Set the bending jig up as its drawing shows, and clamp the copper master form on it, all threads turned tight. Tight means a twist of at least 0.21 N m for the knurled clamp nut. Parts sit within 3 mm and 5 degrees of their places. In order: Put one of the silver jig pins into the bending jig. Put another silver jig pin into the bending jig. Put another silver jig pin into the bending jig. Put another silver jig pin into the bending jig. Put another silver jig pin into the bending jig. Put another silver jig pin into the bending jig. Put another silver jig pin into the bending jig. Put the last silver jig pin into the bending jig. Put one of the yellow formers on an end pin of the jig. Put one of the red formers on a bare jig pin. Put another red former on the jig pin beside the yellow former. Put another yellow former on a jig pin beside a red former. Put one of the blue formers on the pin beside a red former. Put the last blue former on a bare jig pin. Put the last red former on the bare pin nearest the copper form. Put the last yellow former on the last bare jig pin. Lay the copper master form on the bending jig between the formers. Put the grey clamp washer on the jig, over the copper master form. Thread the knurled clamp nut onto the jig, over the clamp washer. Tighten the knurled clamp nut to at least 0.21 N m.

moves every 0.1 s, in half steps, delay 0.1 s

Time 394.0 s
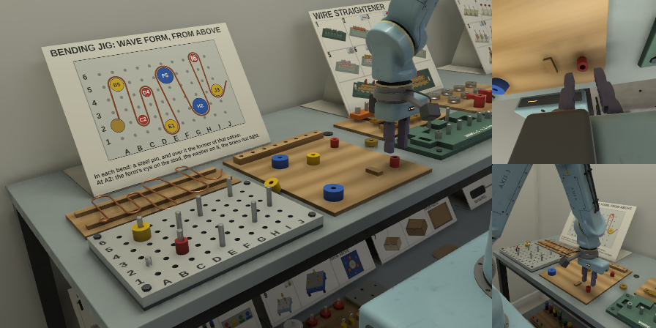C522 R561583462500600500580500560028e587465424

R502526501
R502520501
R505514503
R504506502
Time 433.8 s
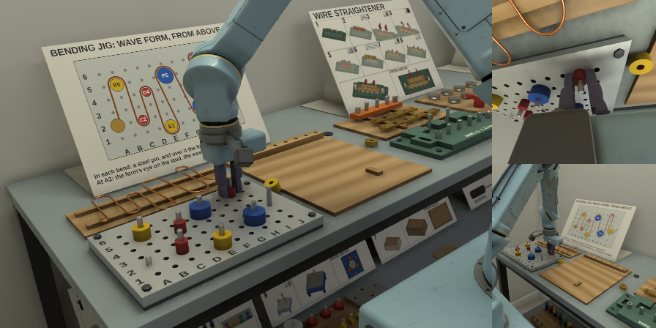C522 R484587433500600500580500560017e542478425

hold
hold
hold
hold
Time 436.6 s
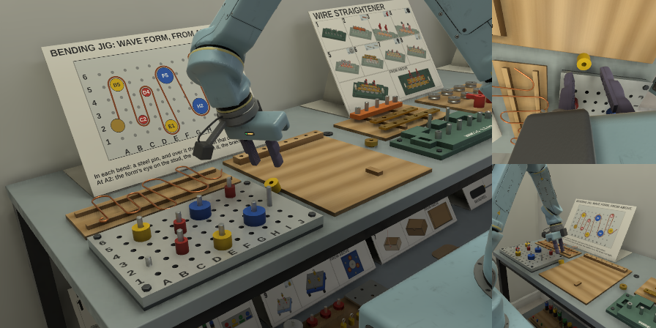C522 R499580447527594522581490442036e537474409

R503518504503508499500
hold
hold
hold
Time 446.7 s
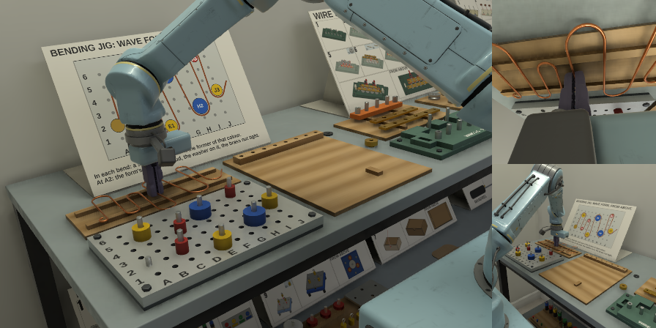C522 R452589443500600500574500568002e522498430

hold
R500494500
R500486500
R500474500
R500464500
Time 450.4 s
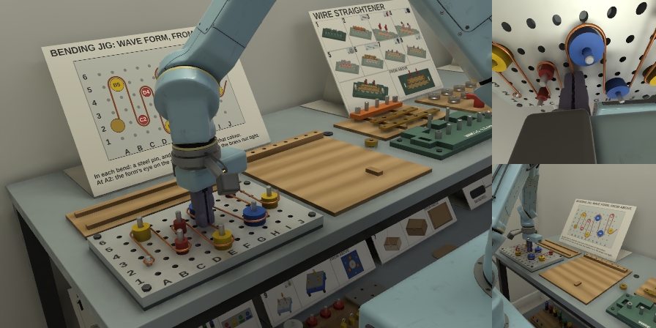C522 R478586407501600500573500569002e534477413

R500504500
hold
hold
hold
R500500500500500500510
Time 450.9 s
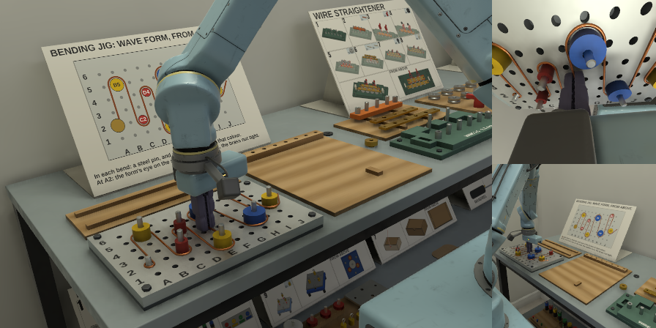C522 R478588407501600500573500569002e533478413

R500500500500500500506
hold
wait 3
R498492499
R500478500500500500522
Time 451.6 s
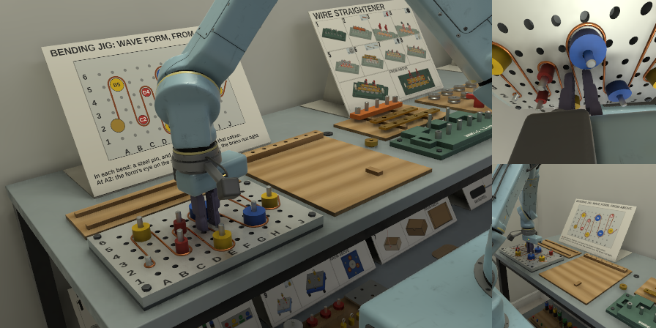C522 R478588407501600500573500569012e533478413

R507454512500498500500
R517438533499494502500
R534450559499490502500
R546470580500486500500
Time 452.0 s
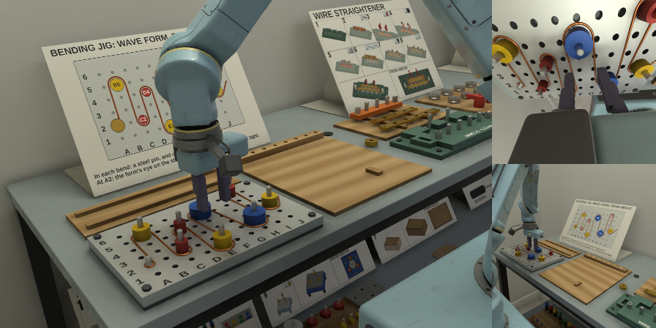C522 R479579410500600500571500570034e540473413

R553488592500484500500
R555496593500482500500
R552500594500482500500e545502544
R552500594500484500500e545506544
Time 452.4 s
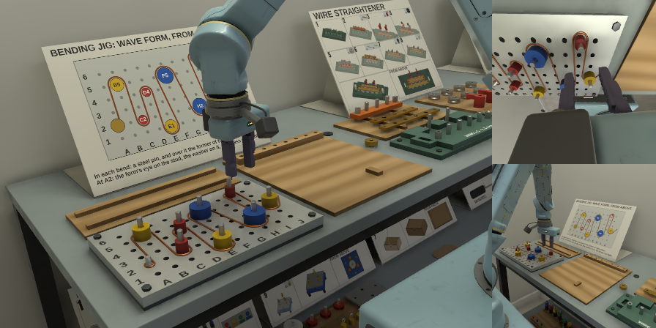C522 R489575427500600500564500577034e551470420

R554500595500484500500
R555500593500484500500
R554500595500484500500
R553502597500484500500
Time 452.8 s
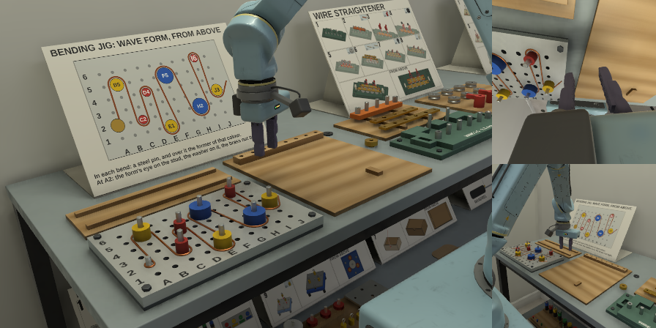C522 R500575447499600500553500585034e561471428

R552500594500484500500
R554500595501482498500
R556500596501482498500
R554500595500484500500
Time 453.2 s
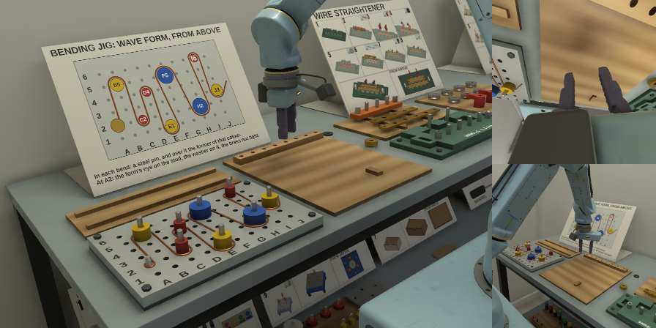C522 R513575471500600500541500591034e569475437

R554500595500484500500e541528544
R552500594500482500500
R553502597500482500500
R554502595500484500500
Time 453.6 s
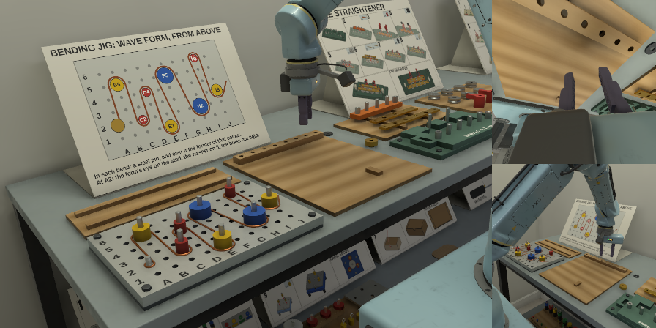C522 R525574491500600500529500596034e578480446

R553508592500484500500
R551516589500484500500
R540536570502488501500
R526552548502492501500
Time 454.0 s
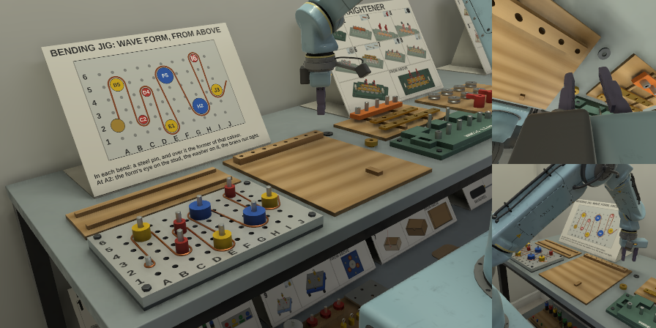C522 R537576512500600500517500599034e583489455

R514548527500496500500
R507534512500498500500
R501516503
R500508500
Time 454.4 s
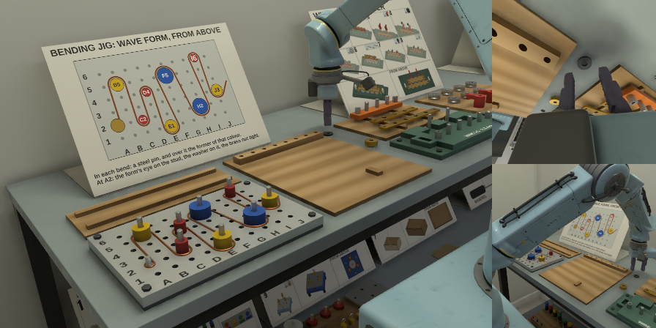C522 R541585519500600500512500599034e584497461

hold
hold
hold
R501516503500500500497
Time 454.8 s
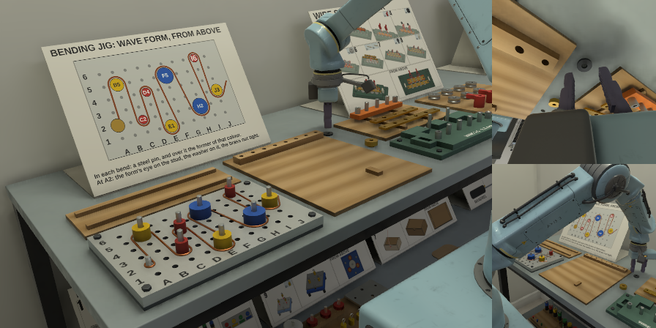C522 R541587519500600500512500599034e584497461

R501532503500500500497
R500530504
R502518505
R502508505
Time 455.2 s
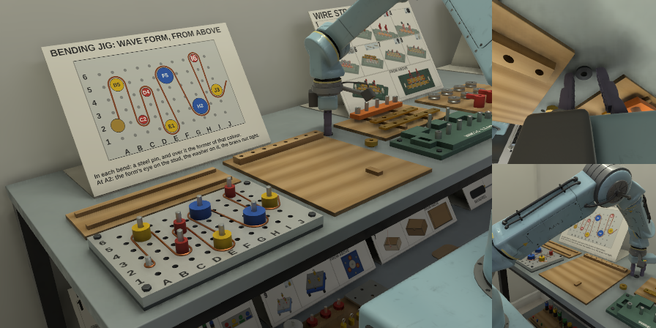C522 R541592520500600500513500599031e584500463

hold
hold
R500500500500500500469
hold
hold
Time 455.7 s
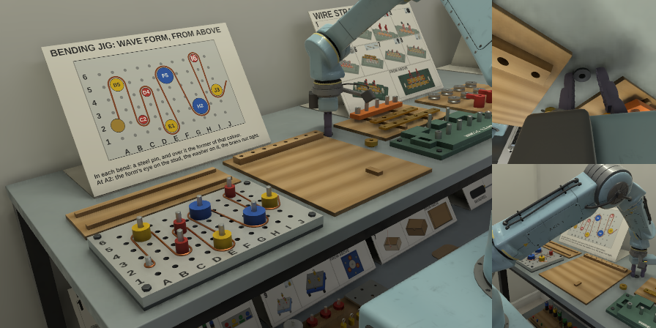C522 R541592520500600500513500599028e584500464

hold
hold
hold
R500488500
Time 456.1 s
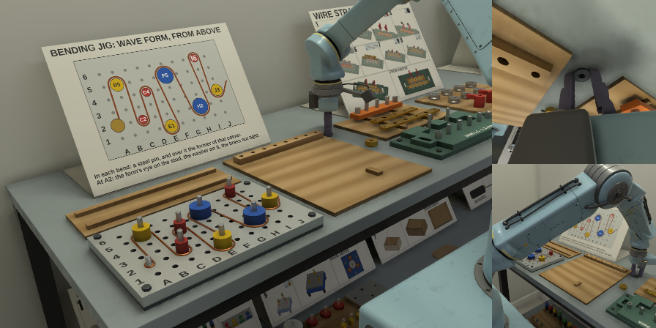C522 R541592520500600500513500599022e584500464

R497474496
R490448484500502500500e505470480
R480432468500506500500
R467436444500510500500
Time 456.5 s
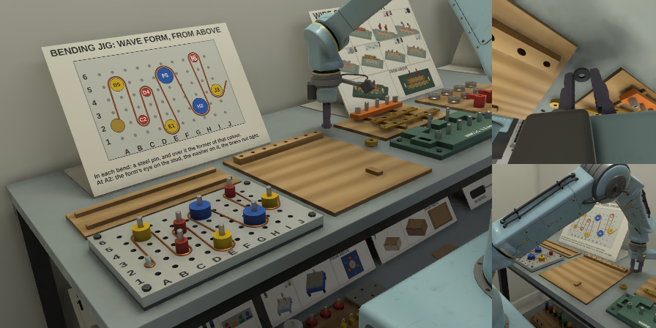C522 R539584518500600500514500599022e584497462

R453454422500512500500
R447476412500514500500
R443492406500516500500
R442500403498516499500
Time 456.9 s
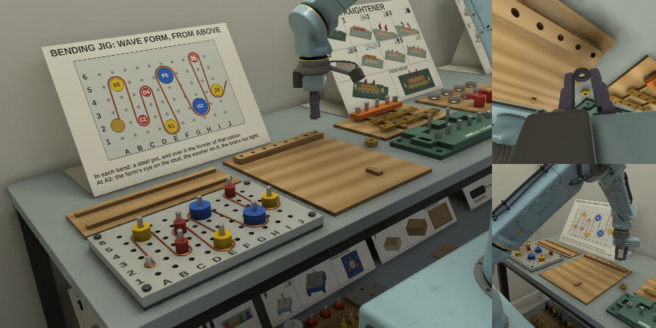C522 R529576501500600501523499597022e580485452

R442500403498516499500
R442498403500516500500e466474464
R443500406500516500500e466478464
R445500407500516500500e463480462
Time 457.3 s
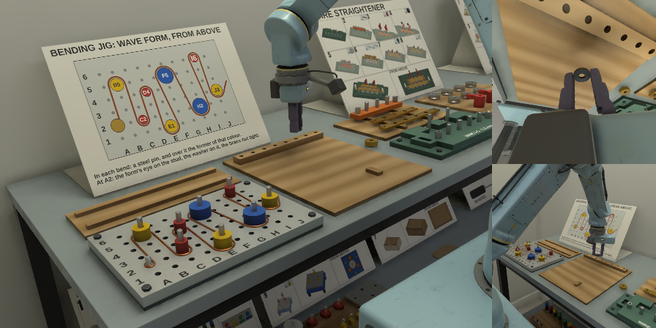C522 R518576482500600500534500594022e573478443

R442500403500516500500e459482460
R442498403500516500500e458484462
R443500406500516500500
R443500406500516500500
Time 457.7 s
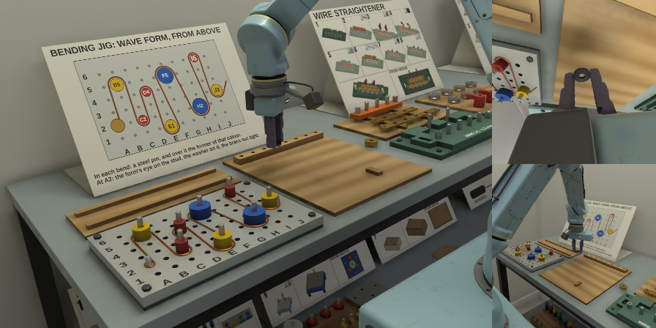C522 R504576459500600500546500589022e564474435

R443500406500516500500
R442500403500516500500
R441500405500516500500
R441500405500516500500
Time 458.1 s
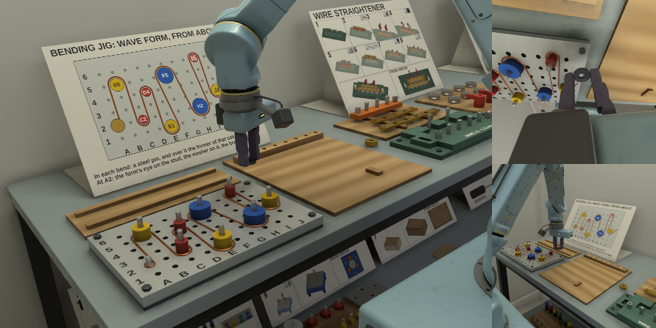C522 R493576440500600501556499583022e554472426

R442500403500516500500
R442500403500516500500
R441500405500516500500
R443500406500514500500e454514467
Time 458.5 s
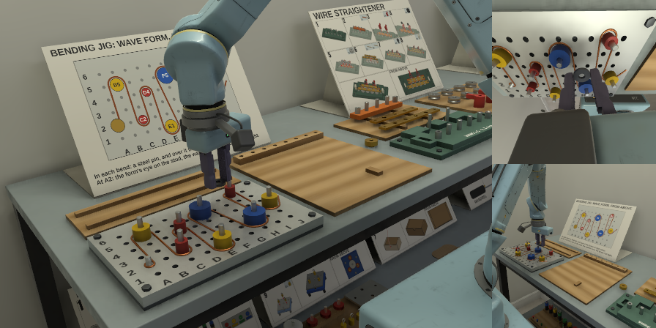C522 R479576417500600501567499575022e543473416

R441500405499514502500
R441500405499516502500
R443502406500516500500
R447510412500514500500
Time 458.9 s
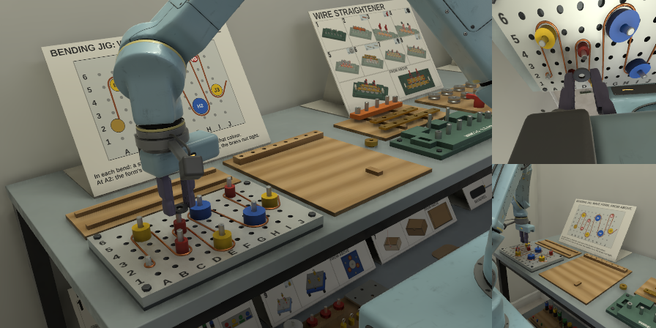C522 R467576396500600500575500566022e533476408

R454518425500512500500
R473524454500508500500
R489526481
R496516498
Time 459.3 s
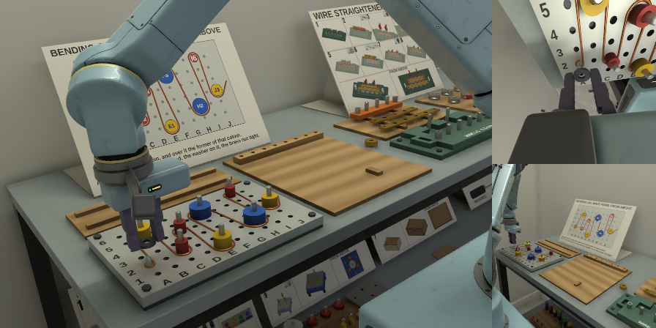C522 R459580382500600500580499560022e523481400

R500506500
hold
R500500500
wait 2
R500506500
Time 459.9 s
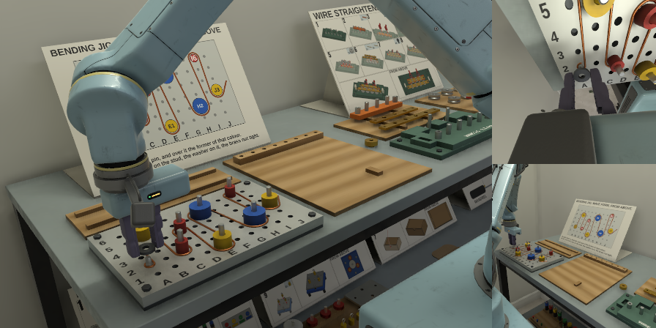C522 R459582382500600500580500560022e522482399

R501514498
R501516498
R500514500
R502514501
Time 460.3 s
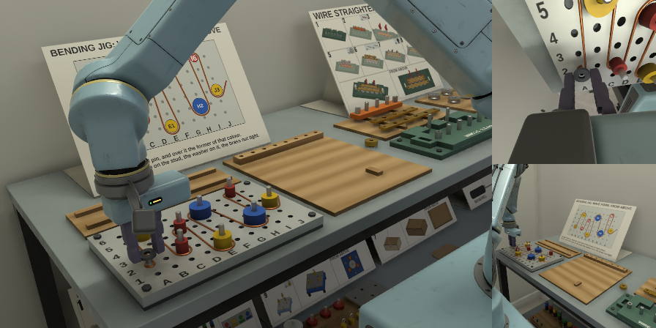C522 R459584382500600500580500560022e521483399

R502518501
R500512500
hold
hold
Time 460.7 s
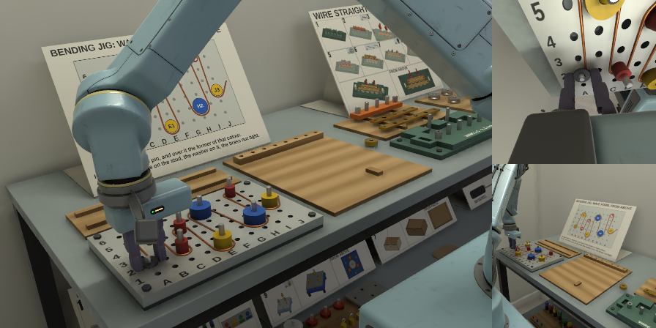C522 R459587382500600500580500560022e520484399

R500502500500500500510
R500502500500500500508
hold
hold
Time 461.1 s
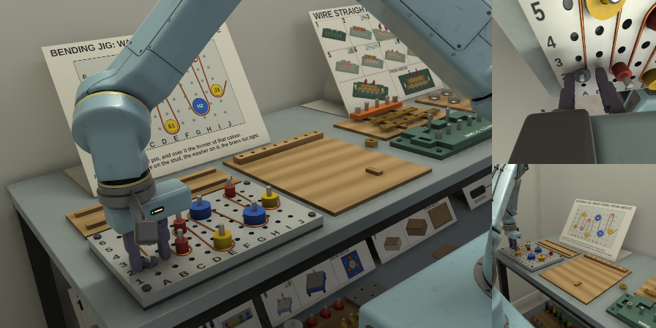C522 R459587382500600500580500560030e519484399

hold
hold
R498492499
R498480499
R498464499
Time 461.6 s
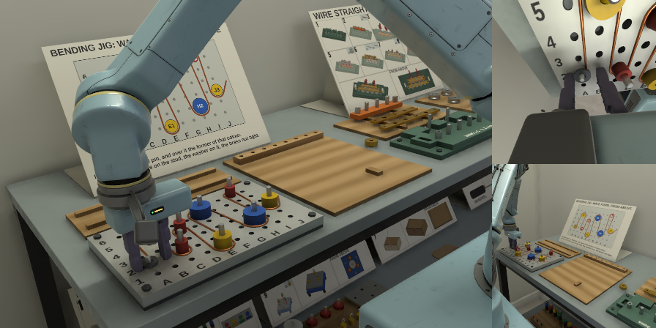C522 R459587382500600500580500560030e520484399

R501452503500500500507
R518452522500498500500
R541462544500492500500
R560478564498490499500e557468539
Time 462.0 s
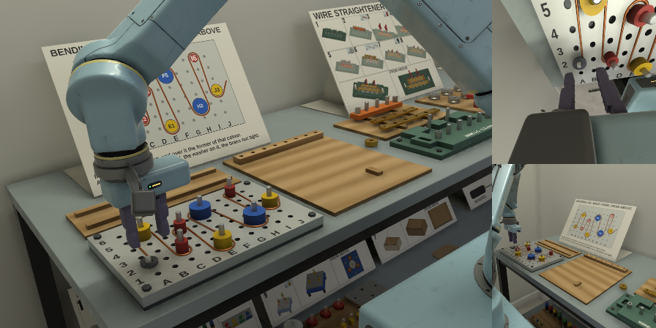C522 R460578384500600501579500561030e525480400

R567492572498490499500e557472543
R569500578500488500500
R570500576500488500500
R572500577500488500500
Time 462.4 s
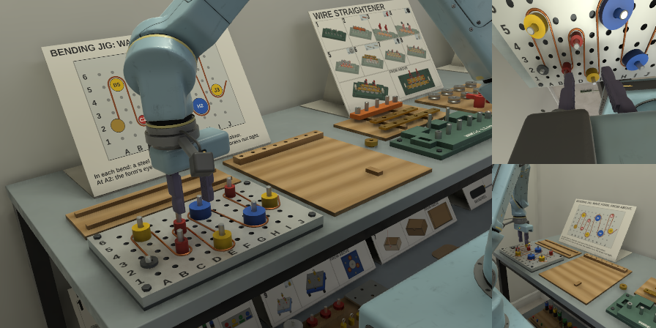C522 R474575399500600500574500567037e537473407

R571500579500488500500
R571500579500488500500
R570500576500488500500
R570498576500488500500
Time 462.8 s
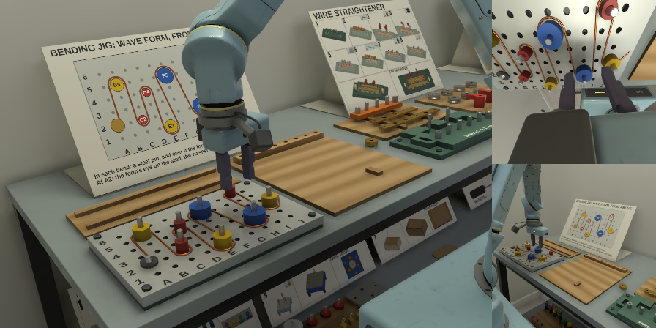C522 R489575416500600500567500574037e549469413

R570500576500490500500
R571500579500490500500e552494530
R571500579501488498500
R571500579501488498500
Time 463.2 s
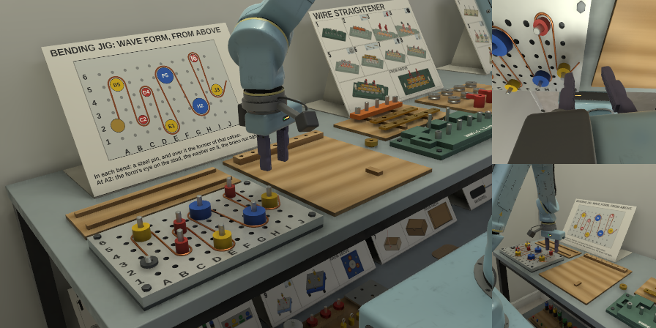C522 R504575433499600500561500579037e561466418

R570500576500488500500
R572500577500488500500
R572500577500488500500
R569500578500488500500
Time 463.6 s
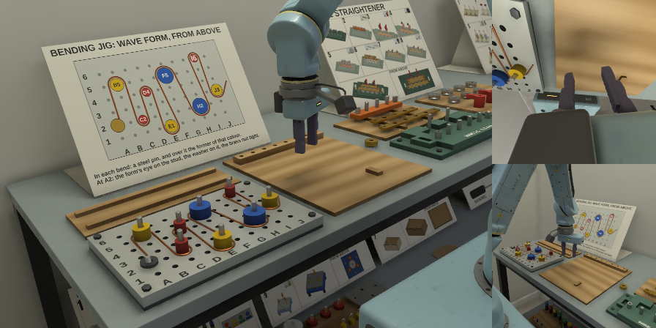C522 R520575450500600500553500585037e571466423

R571500579500490500500
R569500578500490500500
R569500578500488500500
R571500579500488500500e549518532
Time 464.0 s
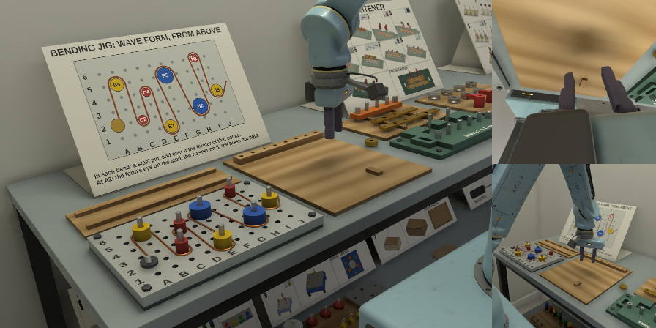C522 R535575467500600500546500589037e581468429

R570502576500488500500
R570506576500488500500
R565512573500488500500
R552530558500492500500
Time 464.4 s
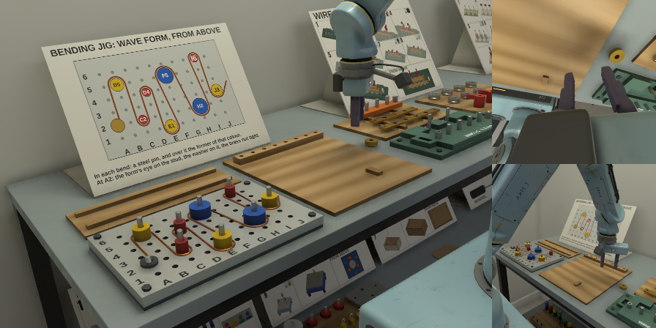C522 R549575482500600500538500592037e591472436

R538546541501494498500
R520544523
R508530511
R501516503
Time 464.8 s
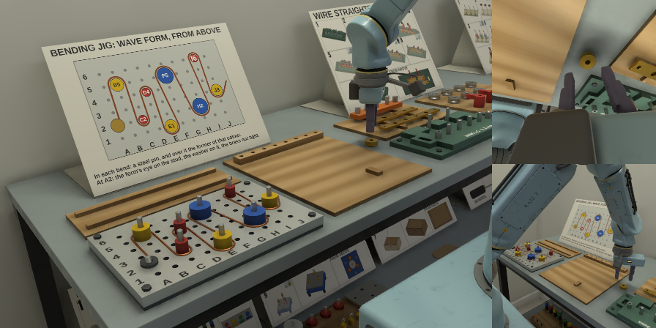C522 R559583494500600500533500595037e595478444

hold
R500502500
hold
hold
hold
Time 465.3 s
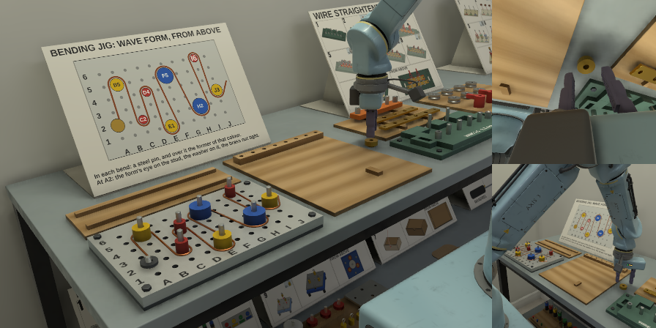C522 R559585494500600500533500594037e594479445

R502512501
R503522504
R502528505
R501526507
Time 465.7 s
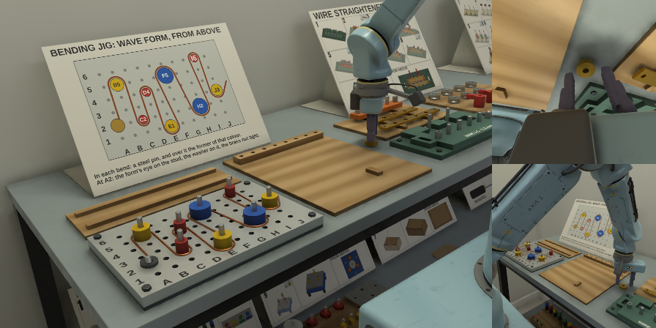C522 R560589495500600500533500594037e594480447

R500516504
hold
R500500500
R500500500500500500462
hold
